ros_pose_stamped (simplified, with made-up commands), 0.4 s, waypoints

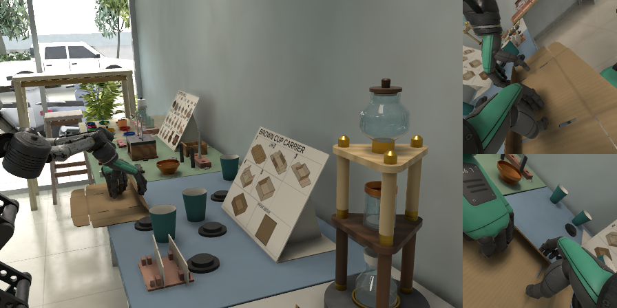R 507 -78 48, -5 -1 -100, 98 20 -5, 75, tips 15 3 125, 21 94 125, 4 92 125, -13 91 121, -28 92 108. L 466 53 16, 0 -1 -100, -10 100 -1, 23, tips 16 -30 123, 21 -68 125, 4 -67 125, -12 -71 121, -28 -72 109. Base. Camera 337 -1595 557, 34 91 -25, 93 -36 -4
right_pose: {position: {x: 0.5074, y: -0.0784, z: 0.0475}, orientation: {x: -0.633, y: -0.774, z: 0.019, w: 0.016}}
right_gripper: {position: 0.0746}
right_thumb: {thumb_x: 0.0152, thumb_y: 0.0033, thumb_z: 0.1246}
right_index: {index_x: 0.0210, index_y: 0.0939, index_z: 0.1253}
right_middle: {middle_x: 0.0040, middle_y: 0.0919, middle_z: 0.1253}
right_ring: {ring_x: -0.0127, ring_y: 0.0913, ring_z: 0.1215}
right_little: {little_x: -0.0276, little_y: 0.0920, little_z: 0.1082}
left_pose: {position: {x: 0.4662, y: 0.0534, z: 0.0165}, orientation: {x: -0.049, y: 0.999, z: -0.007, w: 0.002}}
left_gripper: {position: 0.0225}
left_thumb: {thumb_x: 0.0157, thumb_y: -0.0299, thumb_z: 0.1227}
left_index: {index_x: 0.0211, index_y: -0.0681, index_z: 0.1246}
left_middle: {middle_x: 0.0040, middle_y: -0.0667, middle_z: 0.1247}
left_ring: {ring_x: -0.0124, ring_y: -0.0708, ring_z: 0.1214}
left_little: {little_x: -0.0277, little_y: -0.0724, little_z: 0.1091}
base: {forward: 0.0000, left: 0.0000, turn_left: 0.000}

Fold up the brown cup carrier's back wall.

right_pose: {position: {x: 0.5489, y: -0.0753, z: 0.0441}, orientation: {x: -0.631, y: -0.776, z: 0.003, w: 0.006}}
right_gripper: {position: 0.0688}
right_thumb: {thumb_x: 0.0153, thumb_y: 0.0037, thumb_z: 0.1247}
right_index: {index_x: 0.0211, index_y: 0.0837, index_z: 0.1253}
right_middle: {middle_x: 0.0041, middle_y: 0.0901, middle_z: 0.1253}
right_ring: {ring_x: -0.0127, ring_y: 0.0908, ring_z: 0.1214}
right_little: {little_x: -0.0278, little_y: 0.0925, little_z: 0.1081}
left_pose: {position: {x: 0.4648, y: 0.0574, z: 0.0011}, orientation: {x: -0.050, y: 0.999, z: 0.002, w: -0.001}}
left_gripper: {position: 0.0259}
left_thumb: {thumb_x: 0.0153, thumb_y: -0.0278, thumb_z: 0.1236}
left_index: {index_x: 0.0212, index_y: -0.0680, index_z: 0.1257}
left_middle: {middle_x: 0.0039, middle_y: -0.0679, middle_z: 0.1251}
left_ring: {ring_x: -0.0125, ring_y: -0.0704, ring_z: 0.1216}
left_little: {little_x: -0.0276, little_y: -0.0721, little_z: 0.1089}
base: {forward: -0.0001, left: -0.0002, turn_left: 0.000}
